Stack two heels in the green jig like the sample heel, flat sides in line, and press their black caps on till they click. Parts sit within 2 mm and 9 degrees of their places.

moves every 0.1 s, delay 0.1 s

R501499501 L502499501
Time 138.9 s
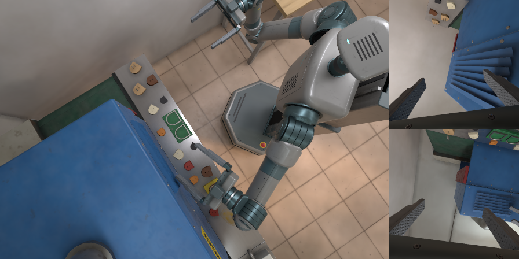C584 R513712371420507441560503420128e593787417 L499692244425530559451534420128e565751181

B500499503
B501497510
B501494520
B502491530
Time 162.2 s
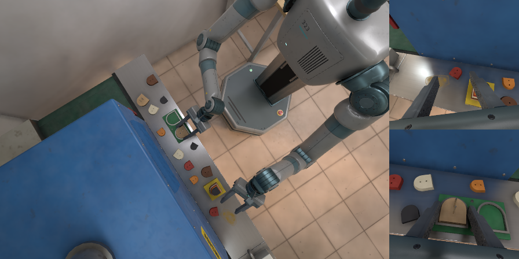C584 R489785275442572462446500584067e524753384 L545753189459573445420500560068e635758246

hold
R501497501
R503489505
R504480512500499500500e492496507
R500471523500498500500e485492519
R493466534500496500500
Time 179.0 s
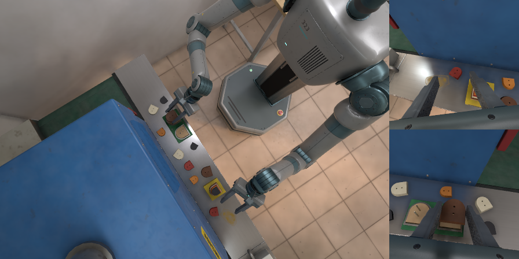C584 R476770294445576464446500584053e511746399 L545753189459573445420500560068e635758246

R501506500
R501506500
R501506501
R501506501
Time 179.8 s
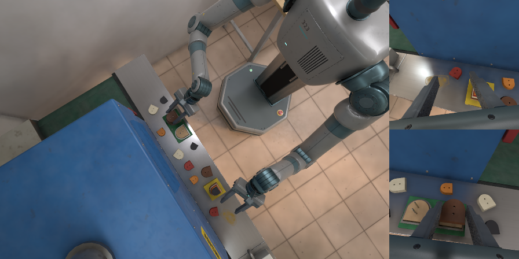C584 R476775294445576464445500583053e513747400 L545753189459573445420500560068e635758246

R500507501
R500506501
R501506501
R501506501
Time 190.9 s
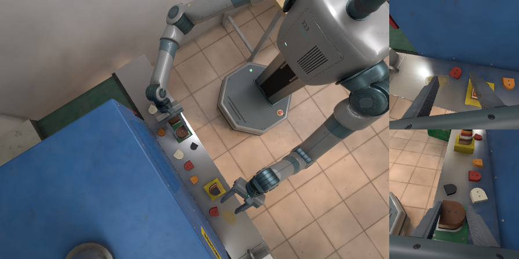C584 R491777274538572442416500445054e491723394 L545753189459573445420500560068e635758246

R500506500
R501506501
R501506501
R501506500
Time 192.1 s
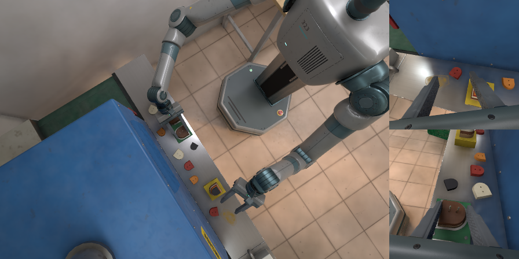C584 R491783274538572442416500445054e493726393 L545753189459573445420500560068e635758246

R500500501500500500514
hold
hold
hold
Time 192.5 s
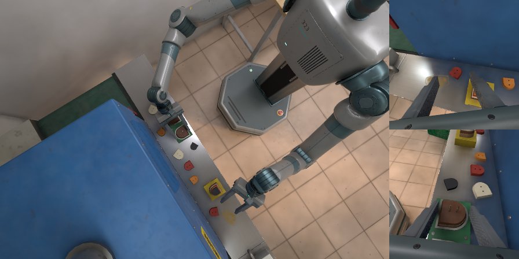C584 R491784274538572442416500445068e494726393 L545753189459573445420500560068e635758246

hold
R499493505500501500500 L496500506
R495486510500502500500 L489502514
R489478522500505500500 L479505526
R484473533500507500500 L470507537
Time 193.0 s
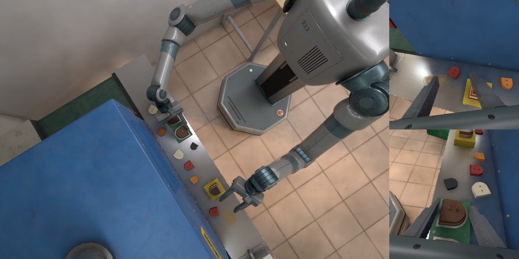C584 R489780276537572441415500447068e492725396 L542754193459573445420500560068e633758248

R479472545500510500500 L463509545499500501500
R476473553500512500500e496483558 L458510551
R474476558500514500500e499481562 L455512553
R474478560500514500500e502480563 L454513554
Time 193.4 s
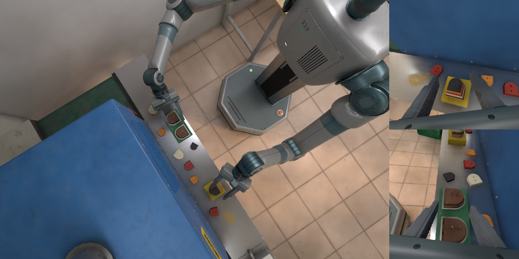C584 R481772292528572437409500459068e491719415 L529758208459572445420500560068e622761258

R473481561500515500500e506480562 L454515553
R473482561500515500500 L454515553
R473484562500515500500 L453516552499500501500e467498533
R473485562501515500500 L453517551
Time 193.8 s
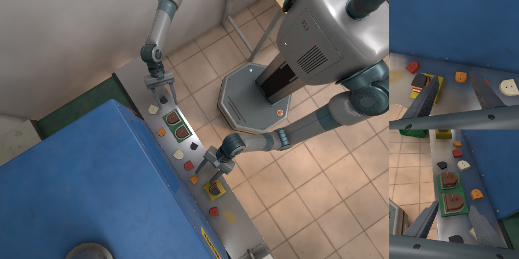C584 R472766313517572433403500476068e493712436 L513763225459572444420500559068e611762269

R473486562501515500500 L453519550
R473487562501515500500 L453521548
R475489558500514500500 L456522543
R477490552500513500500 L460523536
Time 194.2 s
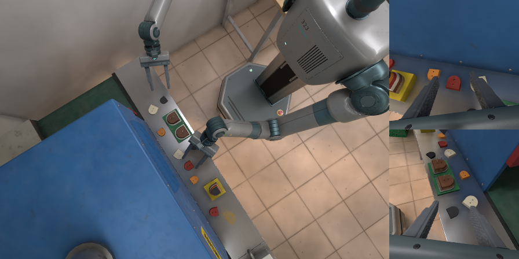C584 R462762334505573432400500493068e499703454 L497770241459572444419501559068e600760280

R482492542500511500500 L470522525e481493514
R487494531500508500500 L479521514
R493496519 L488514505
R496497509 L494508501
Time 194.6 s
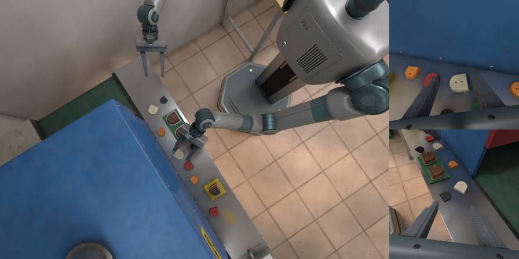C584 R457760345498573431400500503068e503697463 L488777248459572444419501559068e596758284

hold
R501499501
hold
hold
hold
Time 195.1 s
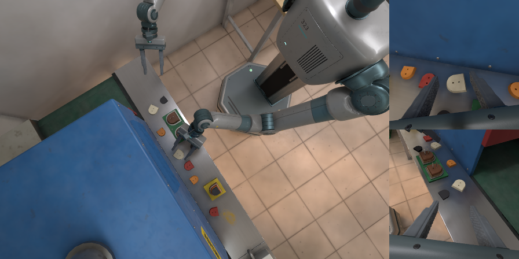C584 R456760346498573431400500503068e503697463 L487778248459572444420500560068e595758284

hold
hold
R502499499
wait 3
L498508495
L495516491
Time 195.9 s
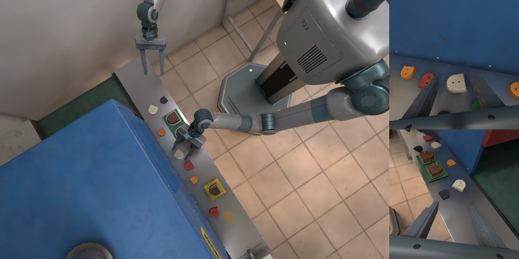C584 R456760346498573431400500503068e503697463 L487778248459572444420500560068e596758284

L494523490
L495524492
L498521496
L500516498
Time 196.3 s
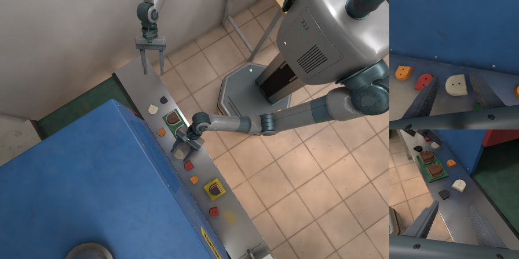C584 R456760346498573431400500503068e503697463 L485786245459572444420500559068e596758283

hold
hold
hold
hold
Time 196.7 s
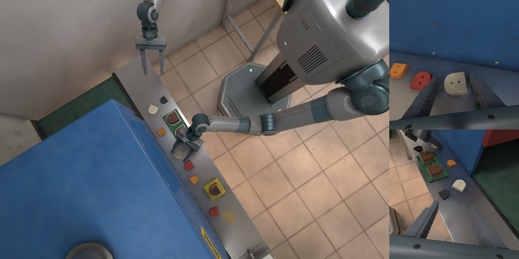C584 R456760346498573431400500503068e503697463 L485789245459572444420500560068e596758284

L501499500500500500460
L501499500500500500460
L501499500500500500460
L501499500500500500490
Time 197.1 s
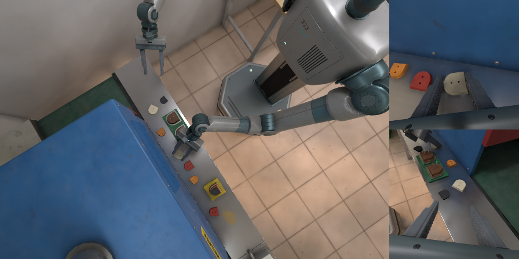C584 R456760346498573431400500503068e503697463 L485789245459572444420500560049e596758284

L501495501500502500490
L501487502500506500490
L502479505500513500500
L503475509500521500500
L503475514500527500500e521504468
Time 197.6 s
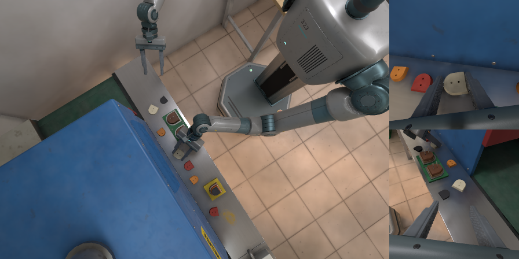C584 R456760346498573431400500503068e503697463 L485785246454572448425501566049e599759280

L503476517500532500500
L503478520500535500500
L503480521501537500500
L503481522501537500500
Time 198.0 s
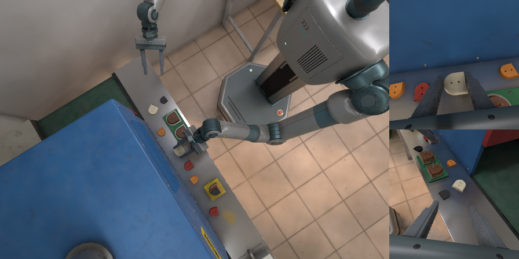C584 R456760346498573431400500503068e503697463 L486777251439572467453501588049e607760267

L503483521501537500500
L503484522501537500500
L504486522501537500500
L503486522501537500500
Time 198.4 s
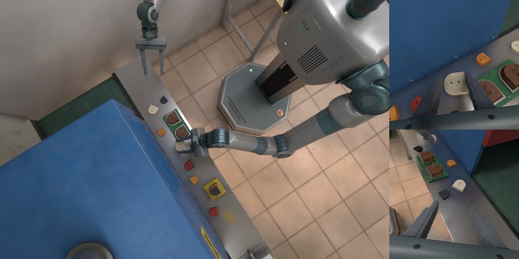C584 R456760346498573431400500503068e503697463 L486772259431572495494501600049e611755252

L504487522501537500500
L503488521501537500500
L504490521501537500500
L503491521501537501500
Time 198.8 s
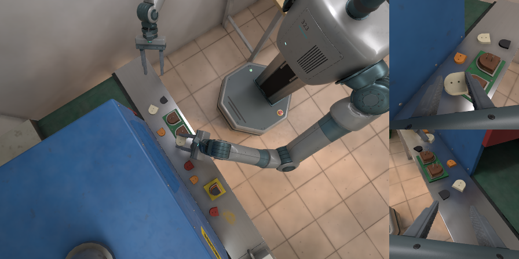C584 R456760346498573431400500503068e503697463 L487768266435572524535501594049e610747238

L503493522501537501500
L503494520500535501500
L503497518500531500500
L503500515500525500500
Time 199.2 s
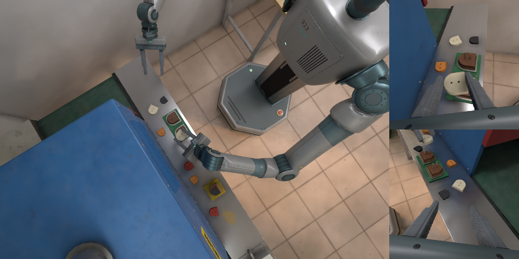C584 R456760346498573431400500503068e503697463 L488767273450572548570501571049e602739233

L503505511500518500500
L503506507500511500500
L502504504
hold
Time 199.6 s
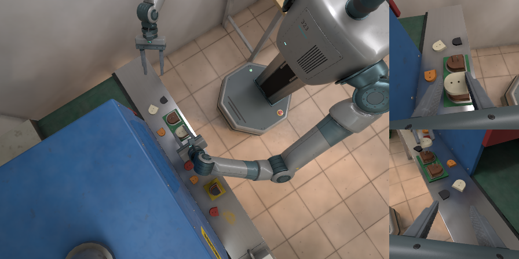C584 R456760346498573431400500503068e503697463 L488768277461572558583500556049e598736233

hold
hold
hold
L501502500
L501504500
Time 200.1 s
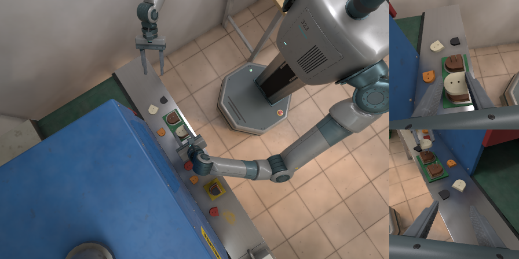C584 R456760346498573431400500503068e503697463 L488769277462572558583500555049e598736233

L502506500500501500500
L502507500
L502507500
L501507500
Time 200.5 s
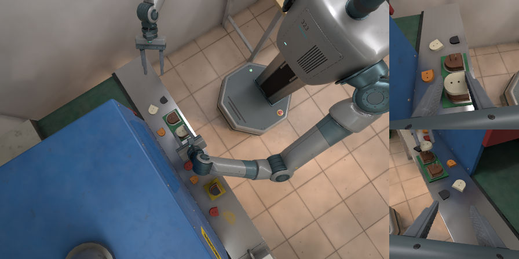C584 R456760346498573431400500503068e503697463 L488771277462572558584500554049e598737234

L501506500
L501506500
L502507499
L502507499
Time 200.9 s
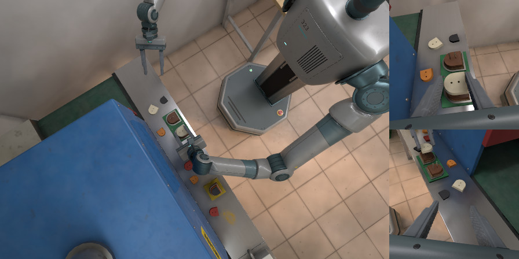C584 R456760346498573431400500503068e503697463 L488774278462572558584500554049e598738234

L501507499
L501506500
L501506500
L501506500
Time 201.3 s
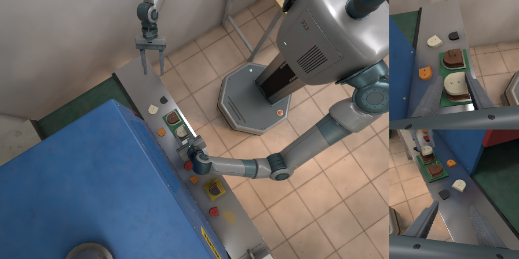C584 R456760346498573431400500503068e503697463 L488776277462572558584500554049e598738235

L501506500
L501506500
L501506500
L501506500
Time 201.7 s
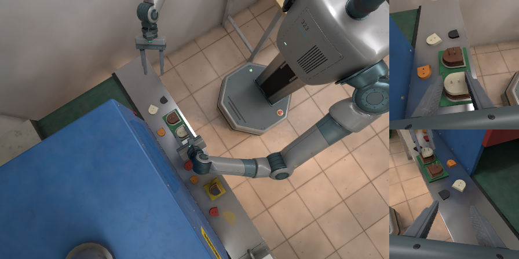C584 R456760346498573431400500503068e503697463 L488779277462572558584500554049e598739236

L501506500
L501505500
hold
hold
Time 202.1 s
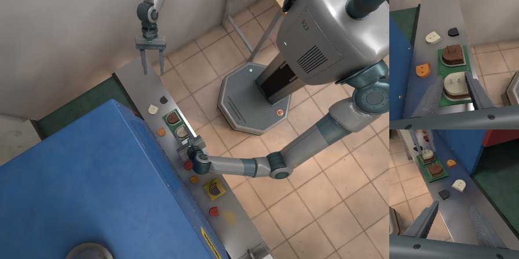C584 R456760346498573431400500503068e503697463 L488780277462572558584500554049e599739236

hold
L501500500500500500518
hold
hold
hold
